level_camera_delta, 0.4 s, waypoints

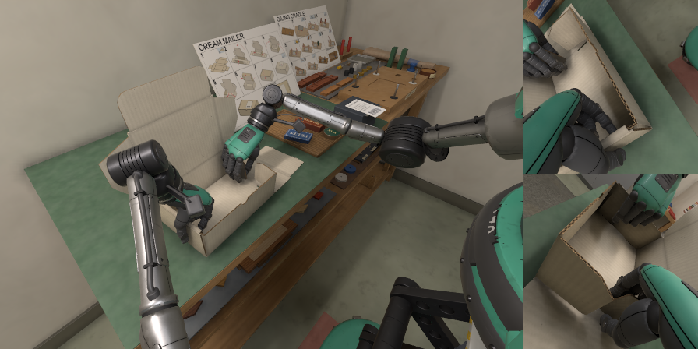R -58 461 532, -15 99 2, -64 -8 -76, 6, tips 15 38 122, 20 62 125, 4 57 125, -13 54 122, -27 57 109. L -149 444 330, -21 96 -17, -57 -27 -77, 12, tips 15 -27 125, 16 -61 124, 6 -45 66, -10 -44 60, -21 -40 54. Base. Camera 477, -1 65 76, 100 1 0

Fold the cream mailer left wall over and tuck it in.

R503522504501500497502t500498501i501498500m500500500r500500500l500500500 L498484502501500498500t500499500i499497501m500502506r500503505l501502504 B500500500
